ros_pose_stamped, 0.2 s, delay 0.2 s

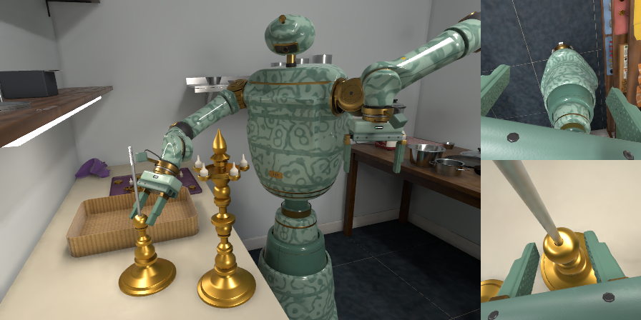R 663 -54 173, 70 12 -71, 17 -98 0, 52. L 257 365 284, -1 -1 -100, 57 -82 0, 110. Base. Camera 1003 593 523, -71 -64 -28, -66 75 -3
right_pose: {position: {x: 0.6632, y: -0.0545, z: 0.1734}, orientation: {x: -0.920, y: -0.080, z: -0.382, w: 0.035}}
right_gripper: {position: 0.0523}
left_pose: {position: {x: 0.2567, y: 0.3651, z: 0.2836}, orientation: {x: 0.954, y: 0.300, z: -0.006, w: 0.001}}
left_gripper: {position: 0.1100}
base: {forward: 0.0000, left: 0.0000, turn_left: 0.000}

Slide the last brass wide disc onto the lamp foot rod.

right_pose: {position: {x: 0.6016, y: -0.0953, z: 0.1992}, orientation: {x: -0.921, y: -0.067, z: -0.383, w: 0.032}}
right_gripper: {position: 0.0713}
left_pose: {position: {x: 0.2562, y: 0.3647, z: 0.2839}, orientation: {x: 0.954, y: 0.300, z: -0.005, w: 0.001}}
